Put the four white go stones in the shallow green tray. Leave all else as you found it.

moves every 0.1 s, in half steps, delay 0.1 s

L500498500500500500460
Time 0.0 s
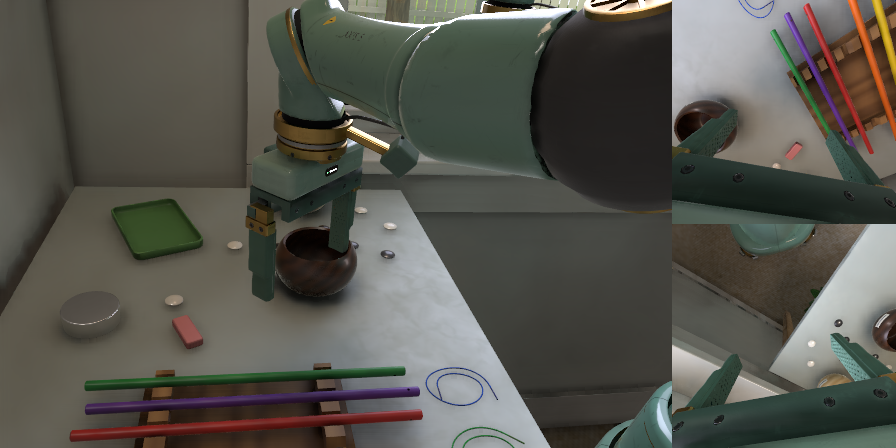C528 R558560450500600500442500418110e615479489 L500577372501600500442501419110e536512310

R506502506 L494502504500500500460
R517504520 L484508512500500500460
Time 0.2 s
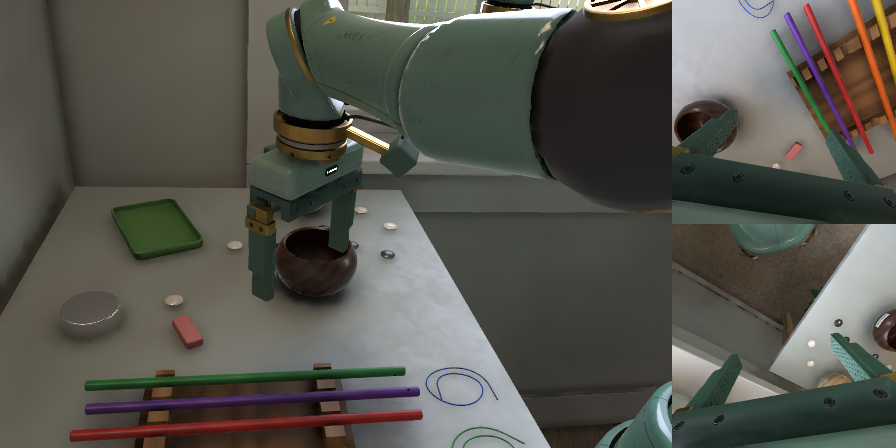C528 R558560450500600500442500418110e615480489 L500577372501600500442501419096e536512310

R529510539 L470516522500500500460
R541516555 L456522532500500500464
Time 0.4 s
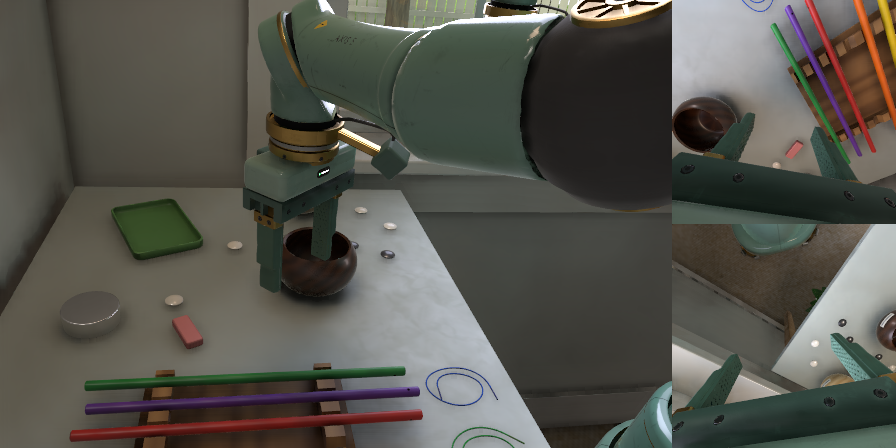C528 R560561453500600500442500418110e616480491 L497579373501600500442501419056e535513312

R550518565 L446528537
R552518565 L443530538499498502500
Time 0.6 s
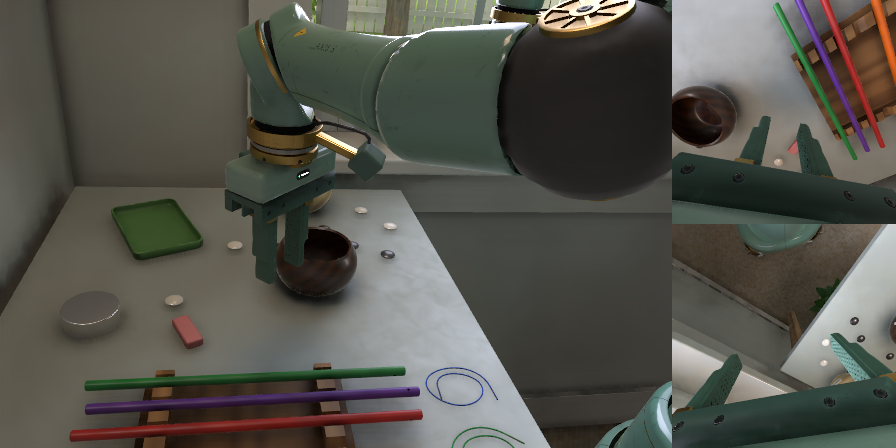C528 R567563461500600500442500418110e624480498 L490582378501600500442501419034e534516322

R548516560 L449526534
R540514551 L457522528
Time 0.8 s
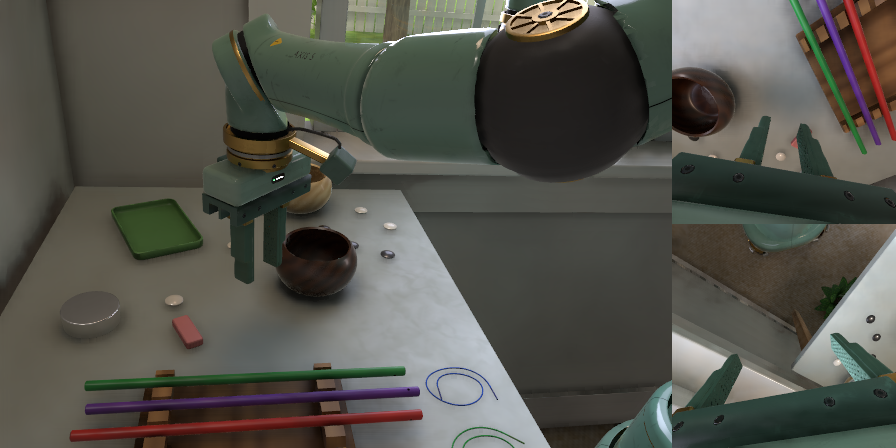C528 R570565466499600500442500418110e627480500 L486585381501600500443501418034e533516326

R531510540 L466516520
R522508528 L476510515
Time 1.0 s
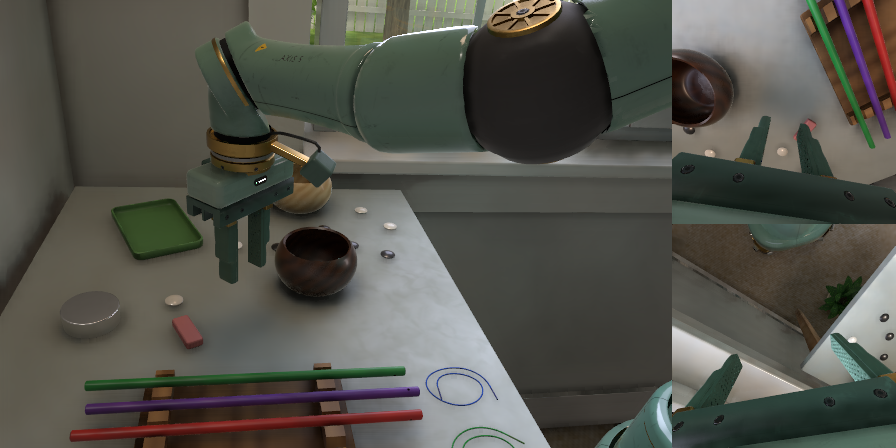C528 R575566472500600500442499418110e633480504 L481587384501600500443501418034e533517337

R512504514 L487506508
hold
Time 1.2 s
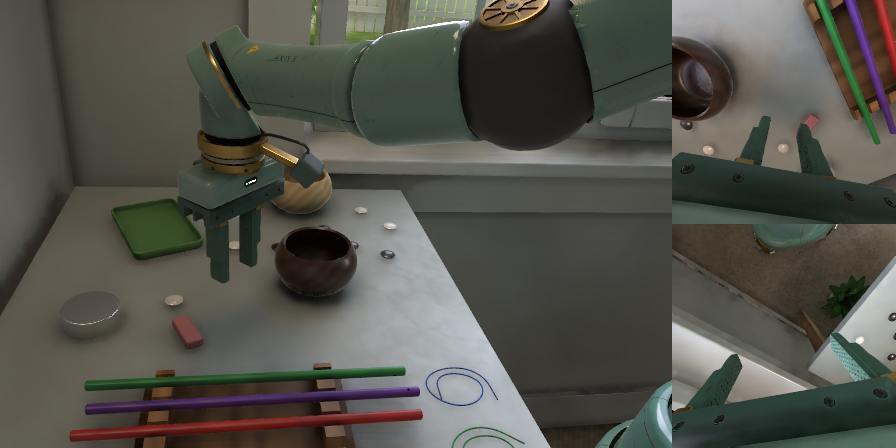C528 R576567474500600500442500418110e635480505 L479588386501600500443501418034e533517340

L498500499499500502500
hold
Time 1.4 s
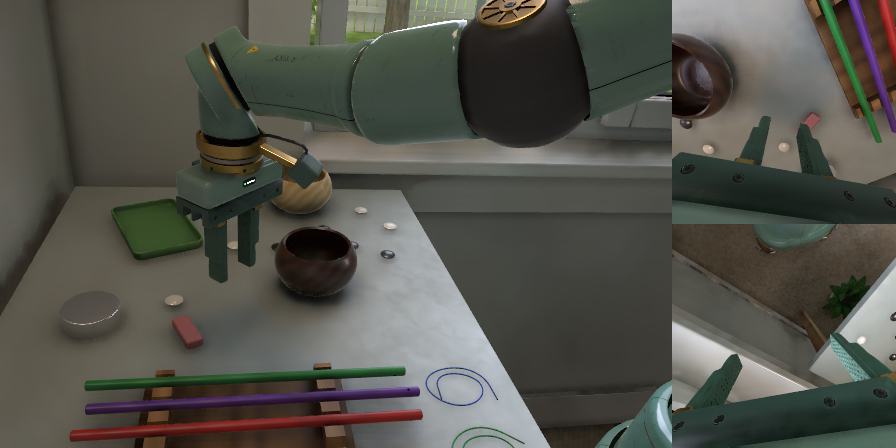C528 R576567474500600500442500418110e635480505 L479588386500600500443500418034e533517340

hold
R502498501 L502498501
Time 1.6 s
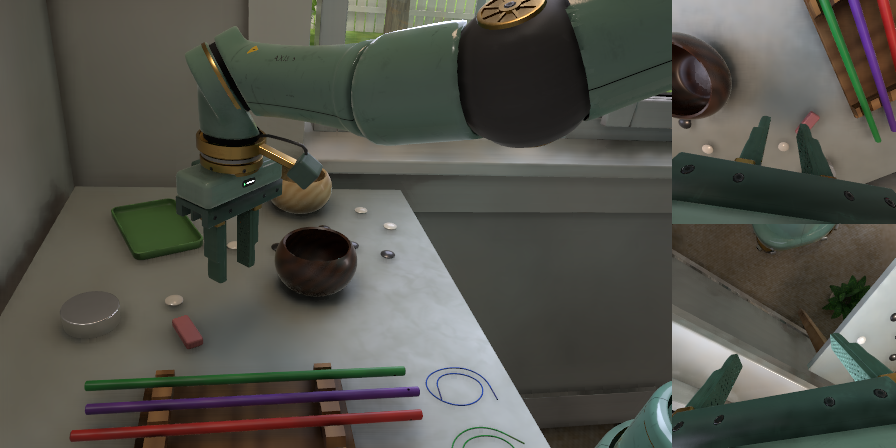C528 R576567474500600500442500418110e635480505 L479588386500600500443500418034e533517340

hold
Re501504503 Le498506493
R500498500 L500498500
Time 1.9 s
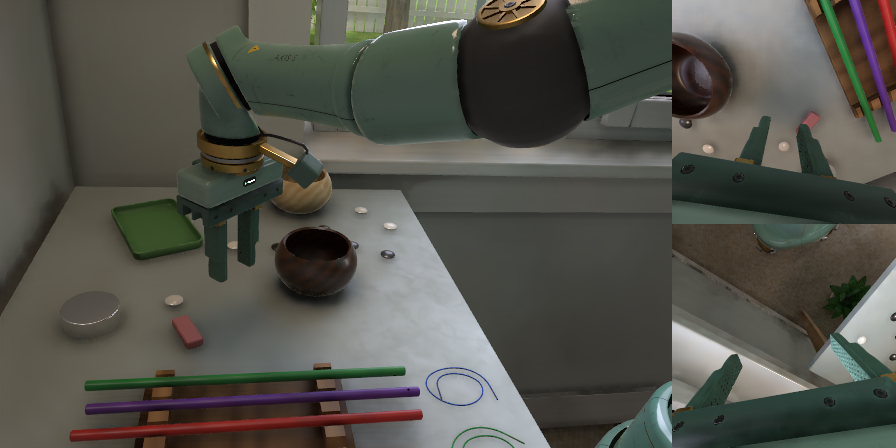C528 R577567474500600500442500418110e635481505 L479588386500600500443500418034e532517339

Re503506505 Le495510490
Re503508505 L500496500e494512487
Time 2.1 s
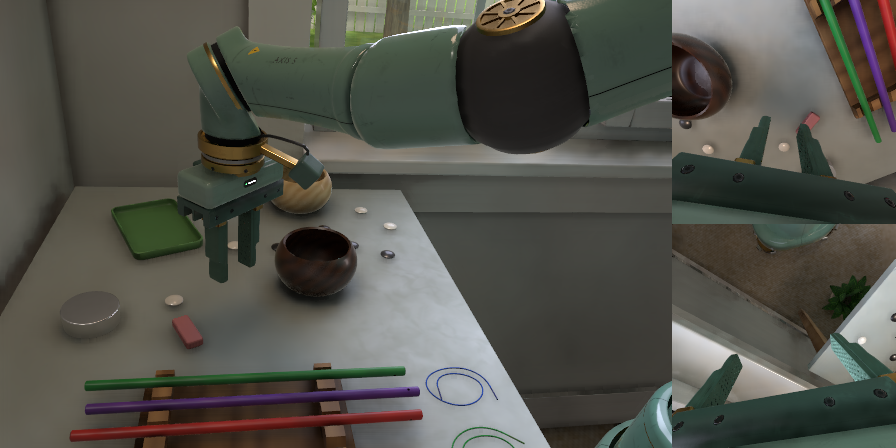C528 R577567474500600500442500418110e635481505 L479588386500600500443500418034e532518339

Re502510507 Le492518485
Re502508507 Le492516487
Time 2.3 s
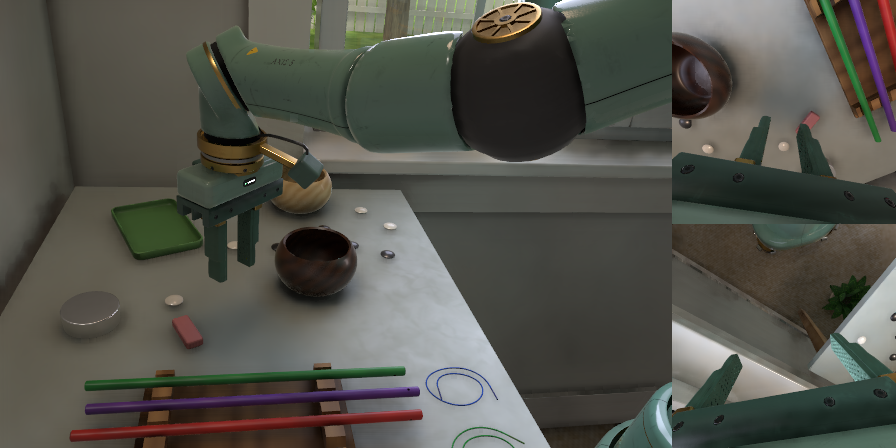C528 R577567474500600500442500418110e636482506 L479588386500600500443500418034e532519338

Re502510507 Le492518487
Re502512507 L500496500e490520486
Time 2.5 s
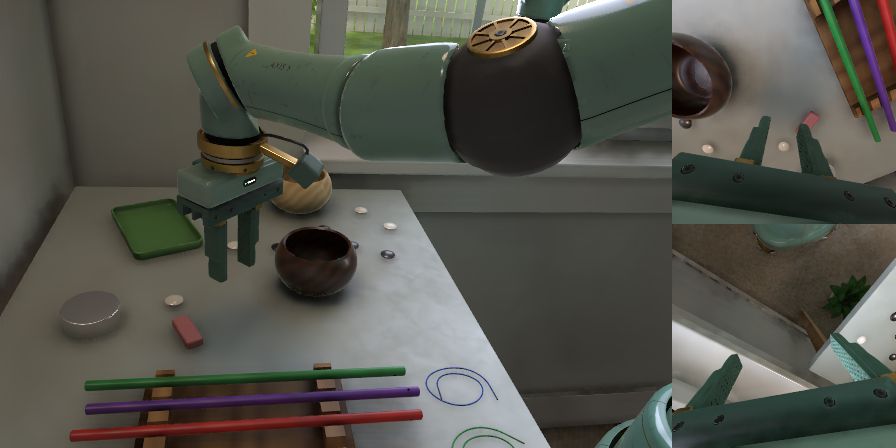C528 R576567474500600500442500418110e636483507 L479588386500600500443500418034e530522336

R501498498e502514507 Le488522484
Re501514509 Le488522486
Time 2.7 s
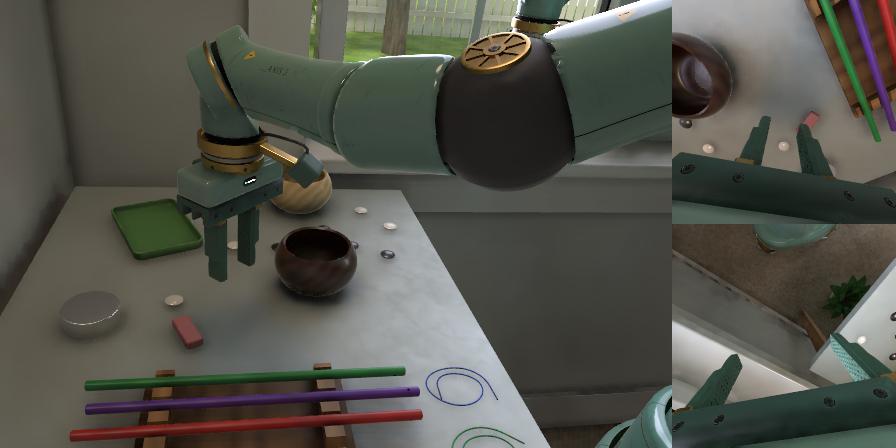C528 R577567474500600500442500418110e636485508 L479588386500600500443500418034e529524334

Re501514509 L500498500e488524486
Re503516509 Le487524487
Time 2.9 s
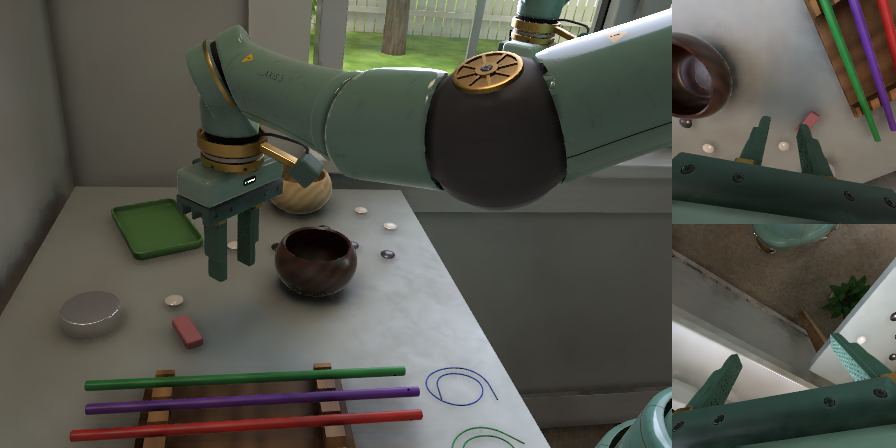C528 R576567474500600500442500418110e636486508 L479588385500600500443500418034e528525333

Re503518509 Le486526485
Re503520509 Le485526487
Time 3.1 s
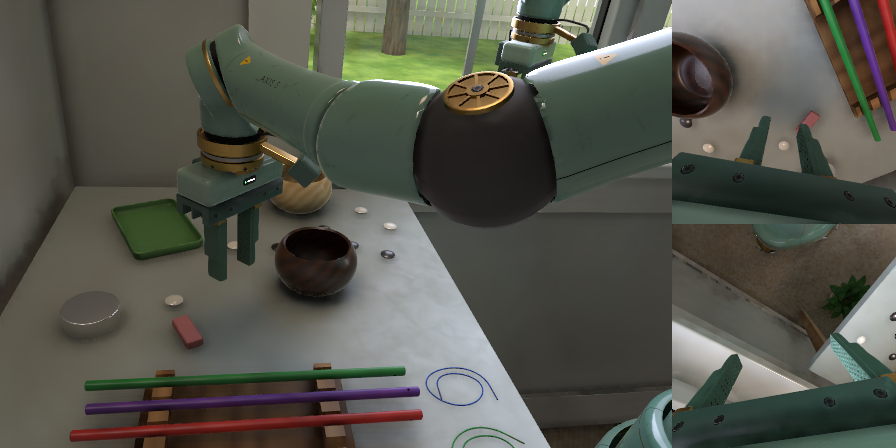C528 R576567474500600500442500418110e636488509 L479588386500600500443500418034e527528331

Re503520509 L500498500e485526487
Re501520509 Le485526489
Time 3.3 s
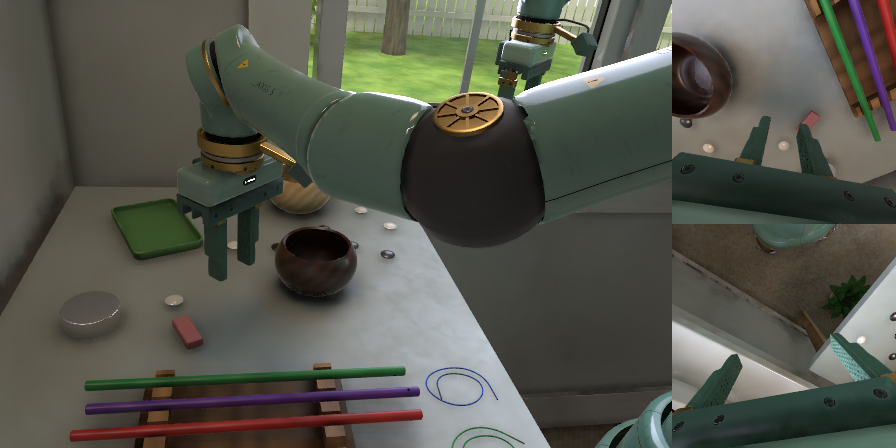C528 R576567474500600500442500418110e637491511 L479588386500600500442500418034e525532329

R503498499e501522509 Le485526489
Re501522509 Le485526489
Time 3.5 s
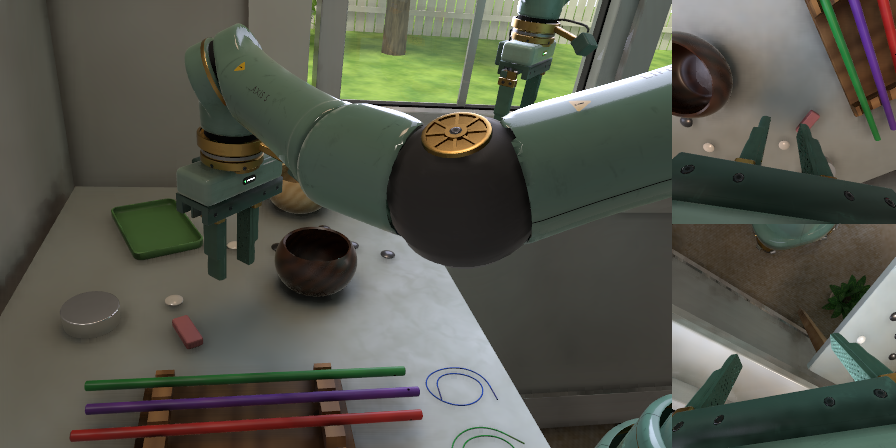C528 R576567474500600500442500418110e637493512 L479588386500600500442500418034e523535328

Re501522509 Le484526491
Re499524508 L500498500500500500500e484526491
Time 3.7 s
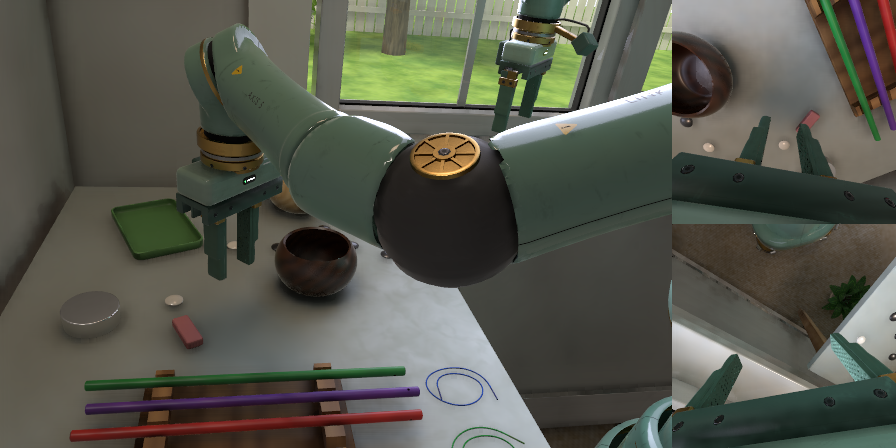C528 R577566474500600500442500418110e637495513 L479588386500600500442500418034e521538327

Re499524508 Le484524491
Re499524508 Le483524493
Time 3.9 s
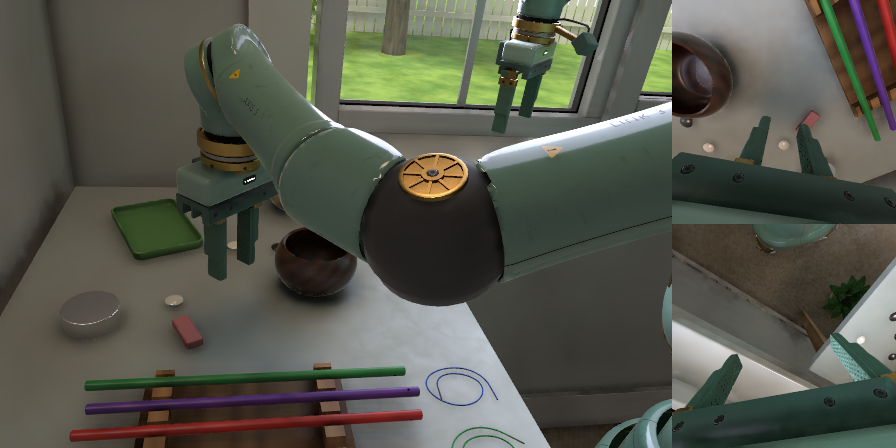C528 R577566474500600500442500418110e637498514 L479588386499600500442500418034e519541326

Re499524508 Le483524494
Re498526508 Le483524494
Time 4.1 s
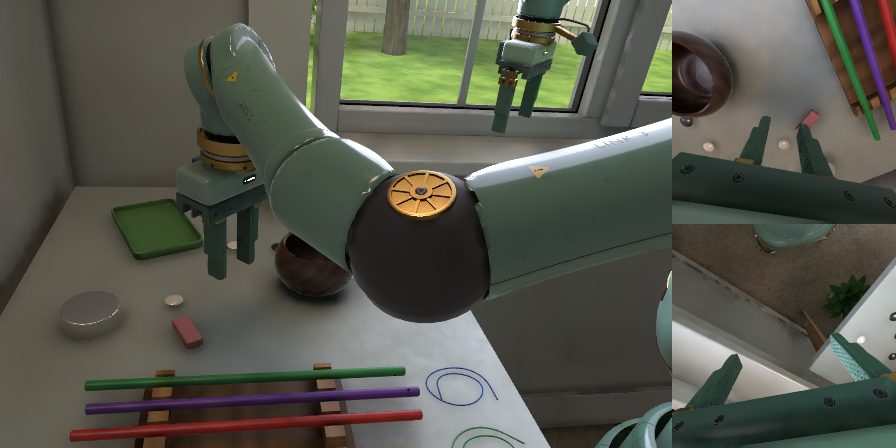C528 R577566474500600500442500418110e637499514 L479588386499600500442500418034e518542325

Re498526508 Le485524495
R501500498e498524508 Le485522495
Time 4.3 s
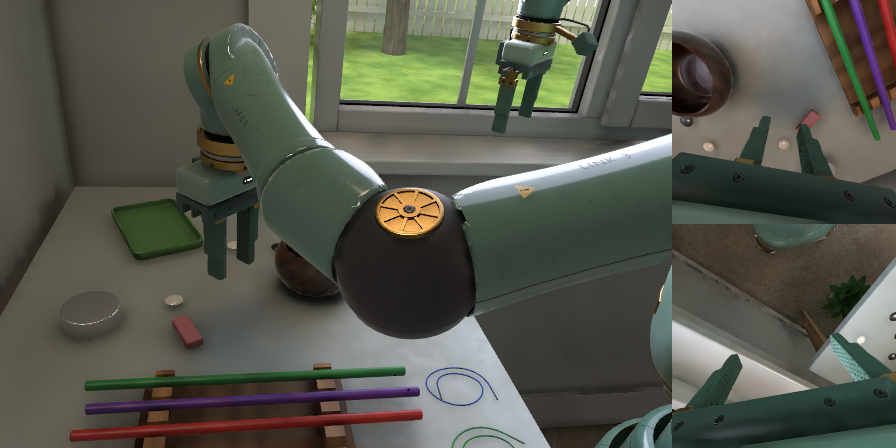C528 R577566474500600500442500418110e637504515 L479588386499600500442500418034e516546325

Re498524508 Le484522497
Re498526508 Le484522497
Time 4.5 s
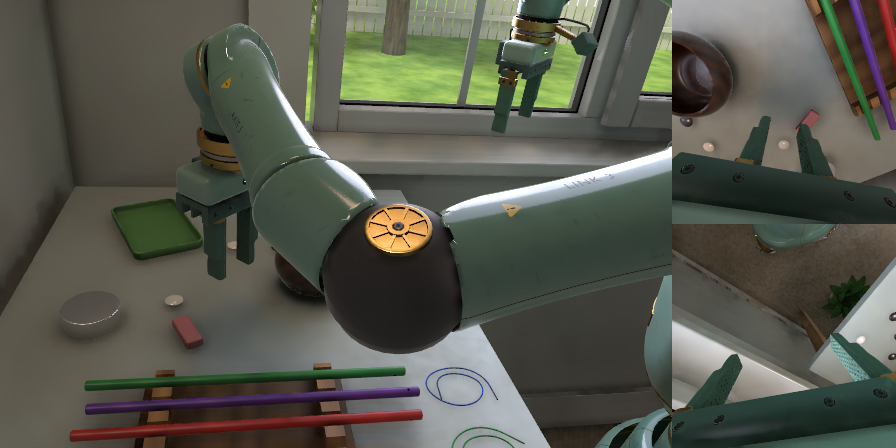C528 R576566474500600500442500418110e636506516 L479588386499600500442500418034e514548324

Re498526508 Le484520497
Re496526507 L502500501e484520499
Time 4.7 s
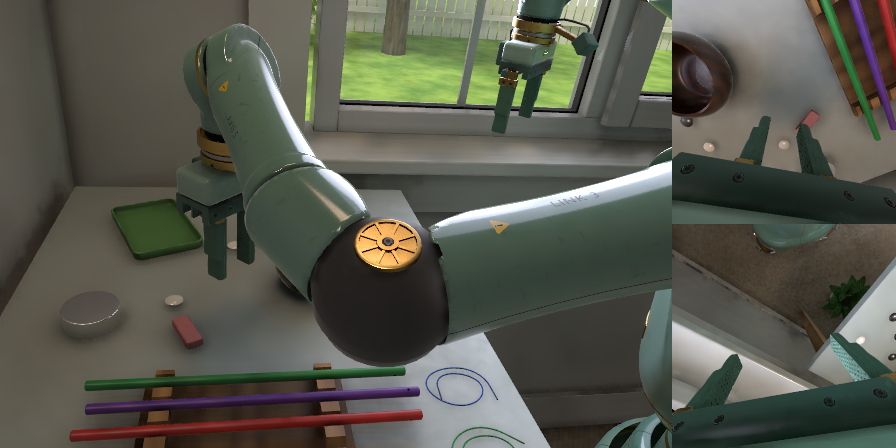C528 R576566474500600500442500418110e636509517 L479588386500600500442500418034e512550324

Re496522505 Le485518499
Re496520505 Le487516500
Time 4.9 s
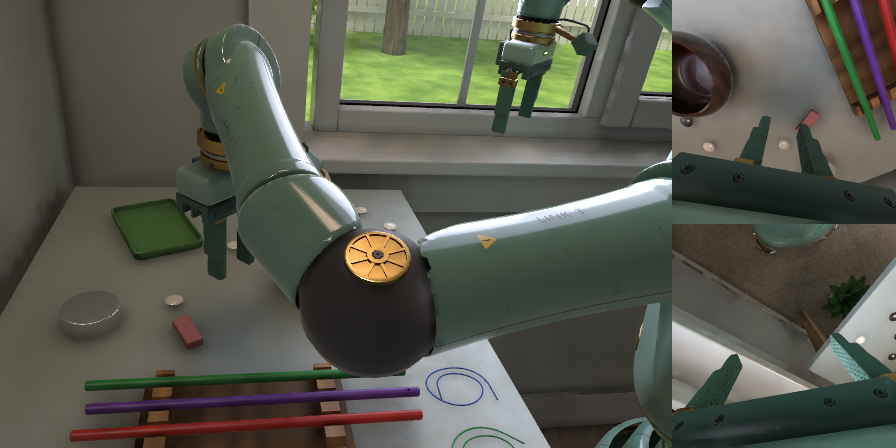C528 R576566474500600500442500418110e636510517 L479588386500600500442500418034e512551324

R503500499e497518503 L500500500e490514499
Re497516503 Le492514499
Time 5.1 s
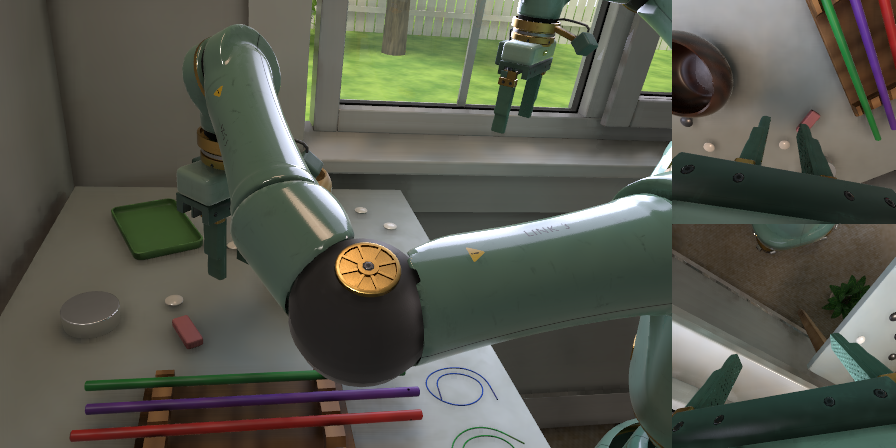C528 R576566474500600500442500418110e635513518 L479588386499600500442499418034e510554323

R500502500e497514503 Le494512500
Re497514503 Le494510500
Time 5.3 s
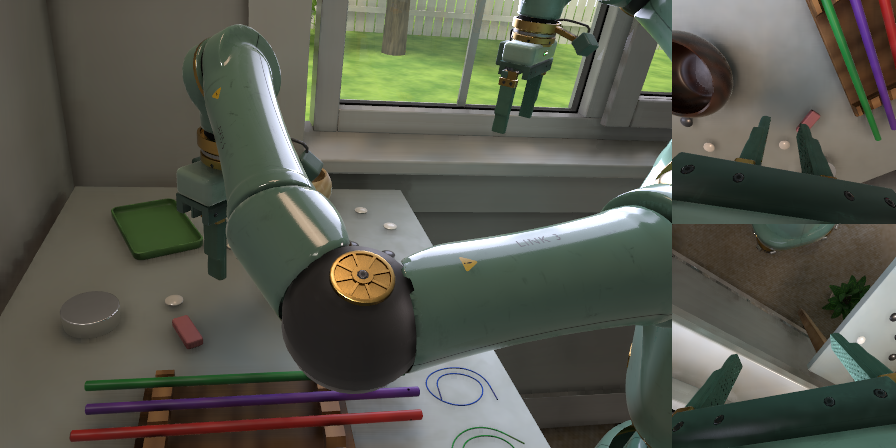C528 R577567474500600500442500418110e635514518 L479588386500600500442499418034e509555323

hold
Re499510502 Le496508499
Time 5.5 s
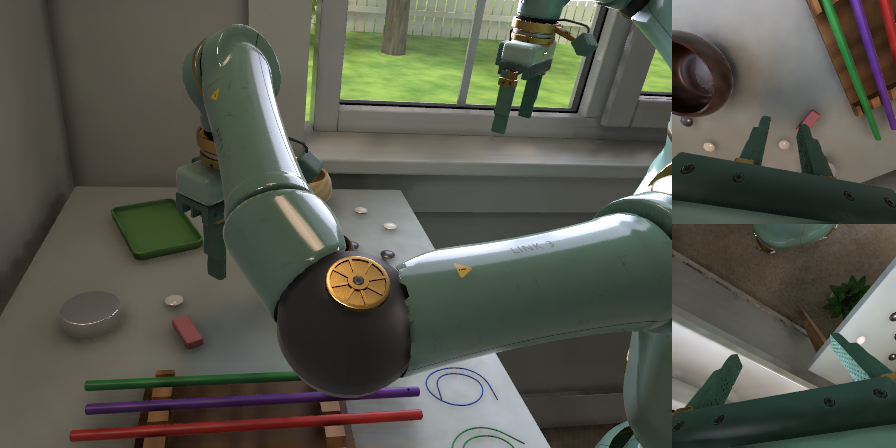C528 R577567474500600500442500418110e635516518 L479588386500600500442500418034e508556324

hold
hold
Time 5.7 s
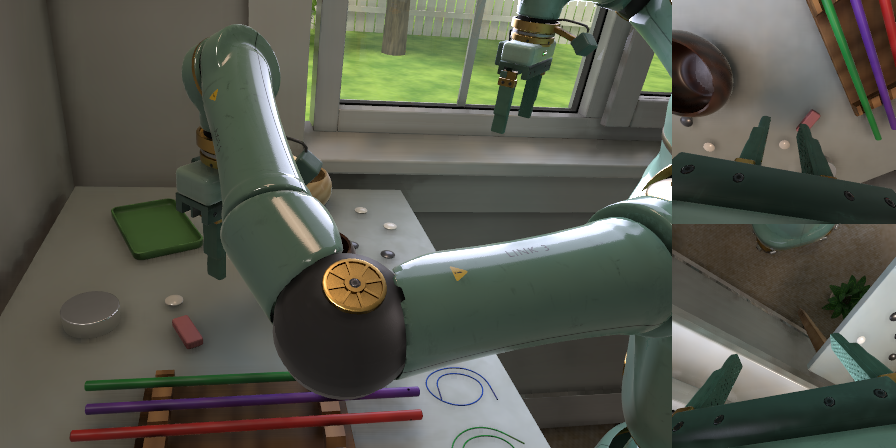C528 R577567474500600500442500418110e635517519 L479588386500600500442499418034e508556324

Re499506502 L500500500e498504499
R503502499 Le498504499
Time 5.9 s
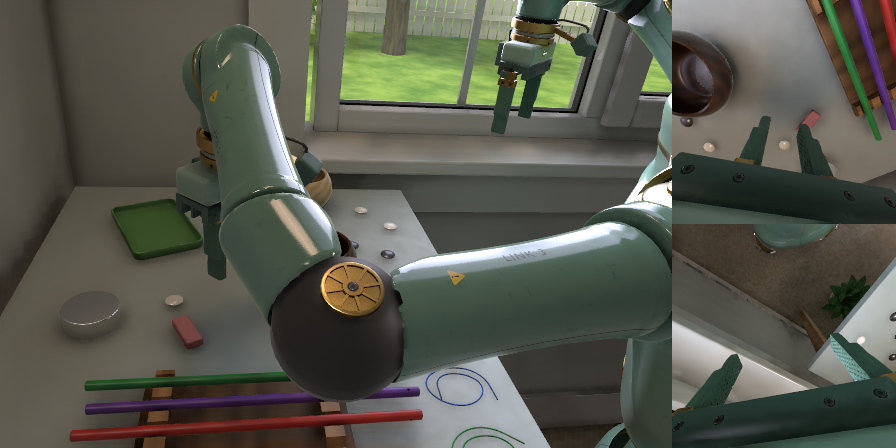C528 R576567474500600500442500418110e634517519 L479588386500600500442500418034e508557324

hold
hold
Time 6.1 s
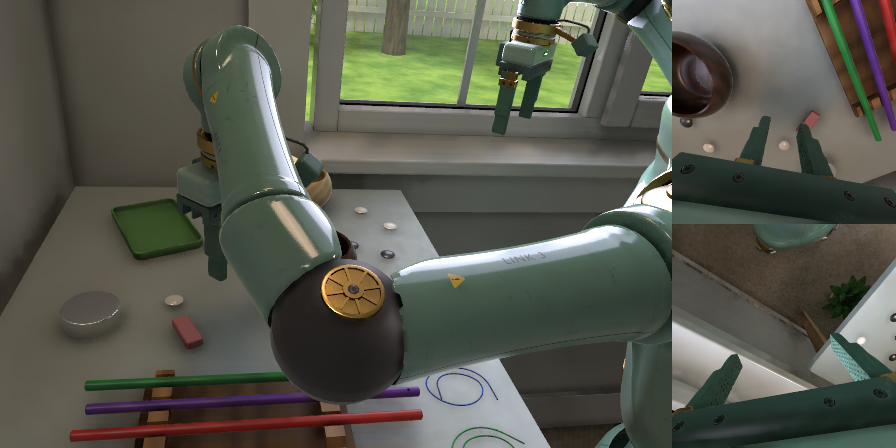C528 R576567475500600500442500418110e634517519 L479588386500600500442499418034e508557324

hold
hold
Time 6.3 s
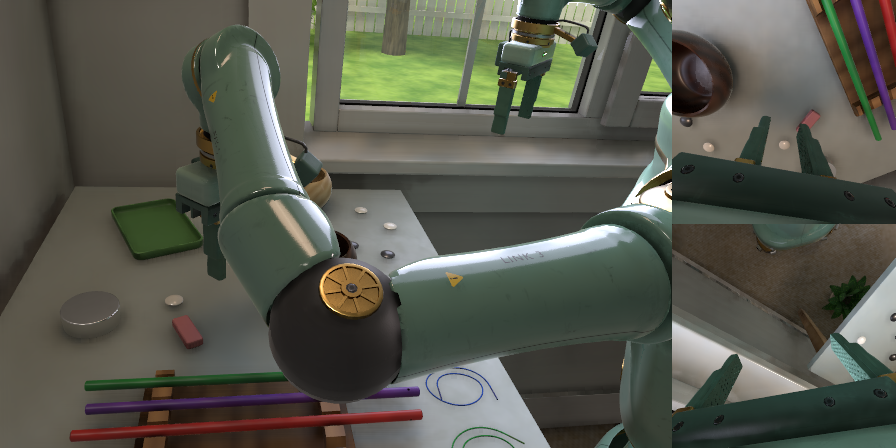C528 R577567474500600500442500418110e634517519 L479588386500600500442499418034e508557324

L488510505
L472518510
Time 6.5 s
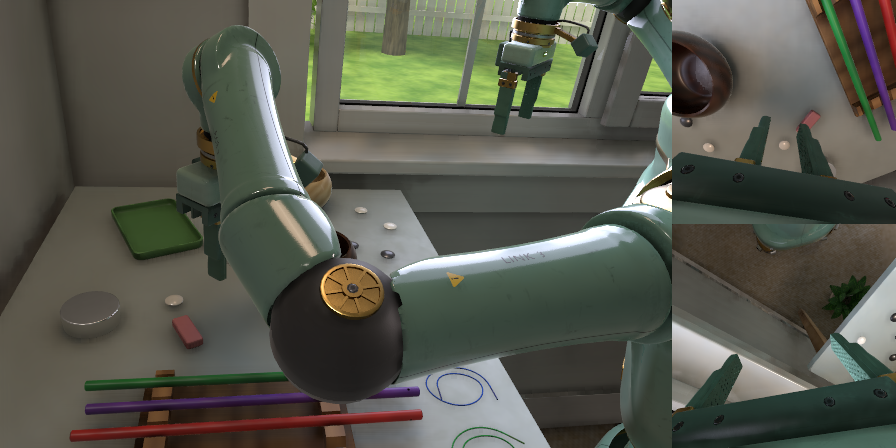C528 R576567474500600500442500418110e634517519 L479588386500600500442499418034e507557324

L452530518
L440538523
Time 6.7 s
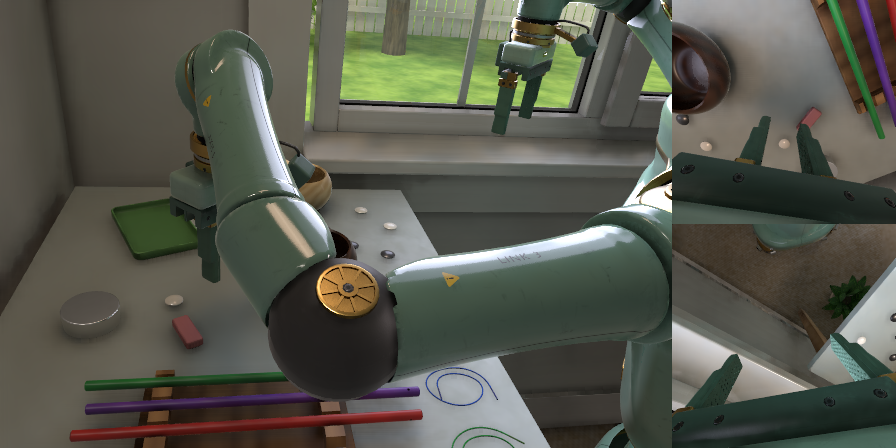C528 R577567474500600500442500418110e634517519 L476590387500600499442500418034e507558326

L443538521
L450532517
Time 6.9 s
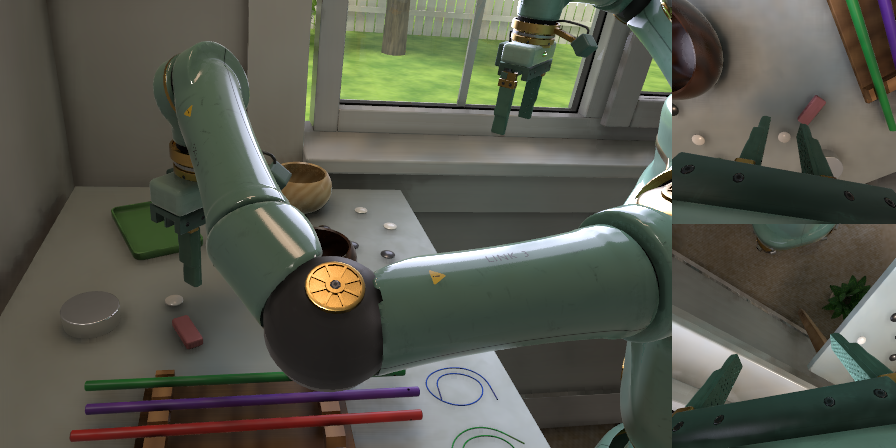C528 R576567474500600500442500418110e634517519 L468595390501600500442500418034e505562333

L464522514
L475514511
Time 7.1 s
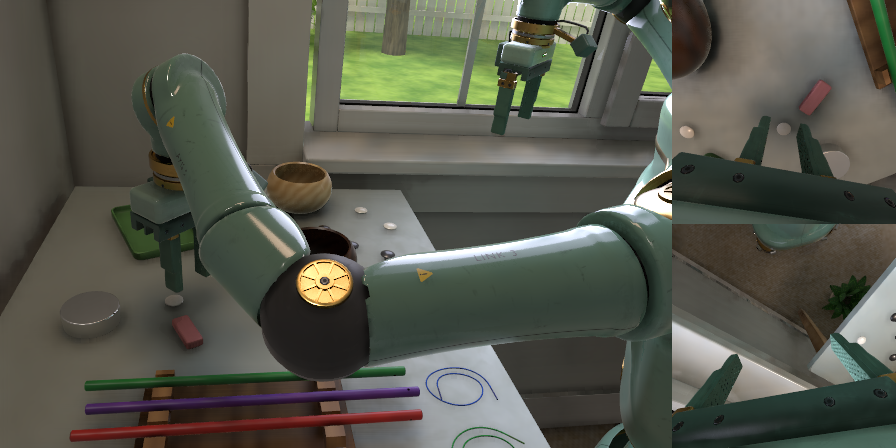C528 R576567474500600500442500418110e634517519 L463598391501600500442500418034e505564337

L488506505
L496502501
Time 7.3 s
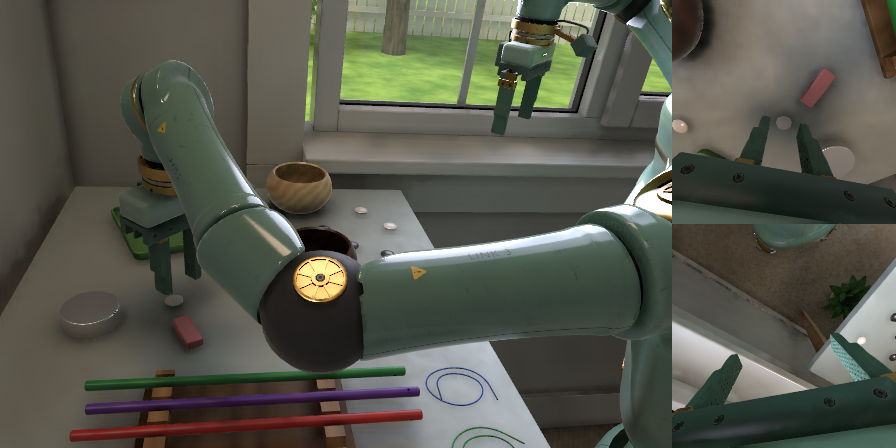C528 R576567474500600500442500418110e634517519 L461599392500600500442500418034e504564338

hold
hold
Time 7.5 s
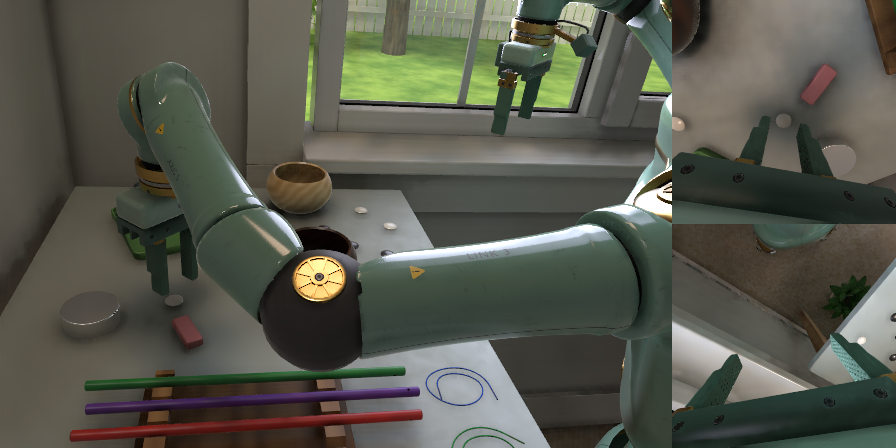C528 R576567474500600500442500418110e634517519 L460600393500600500442500418034e504564338

L499510502
L497522501
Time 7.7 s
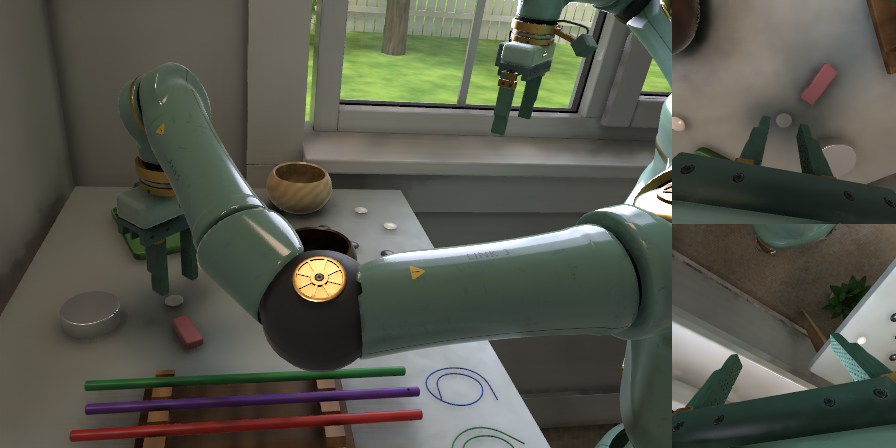C528 R576567474500600500442500418110e634517519 L460600393500600500442500418034e504565338

L497528501
L498526499e505522504
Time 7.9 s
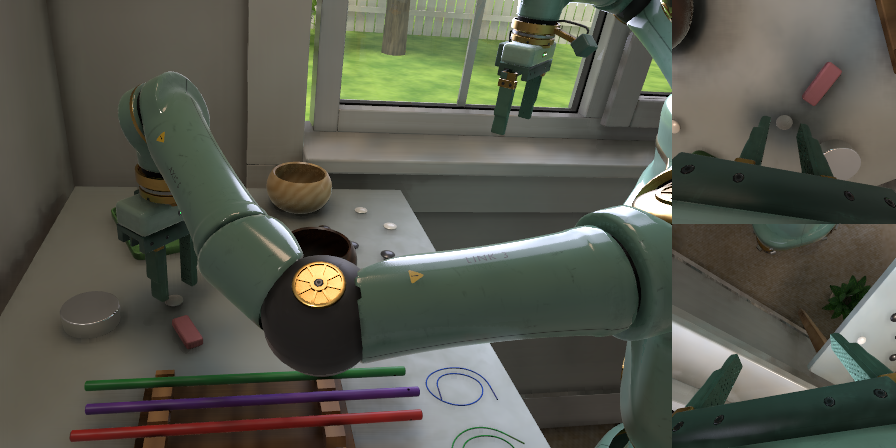C528 R576567474500600500442500418110e634517519 L460604393500600500442500418034e505567339

L500520500
L500512500500500500482
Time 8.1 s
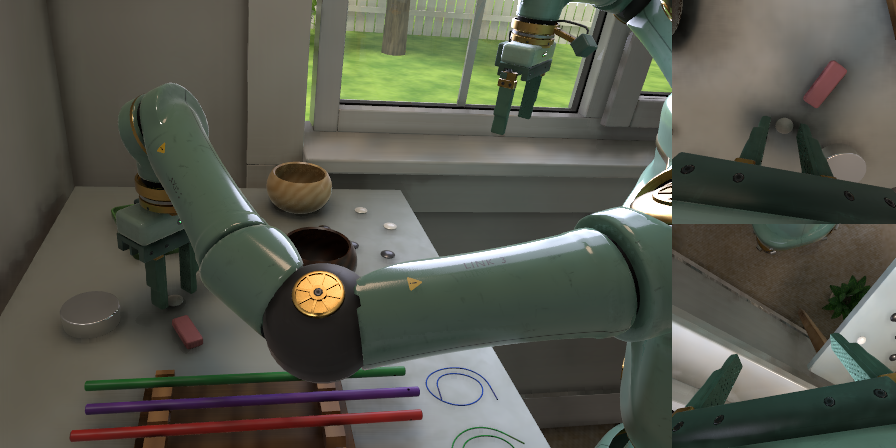C528 R576567474500600500442500418110e634517519 L460606393500600500442500418034e505568339

hold
L503498499
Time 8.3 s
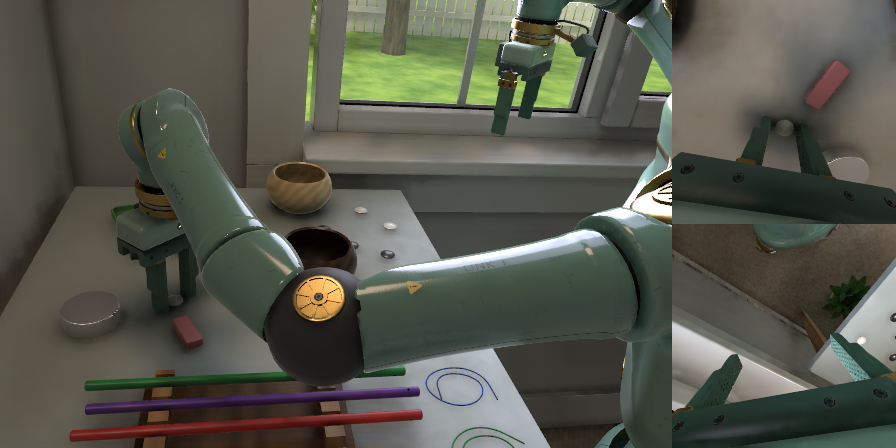C528 R576567474500600500442500418110e634517519 L460607393500600500442500418021e505569339

L503496499
hold
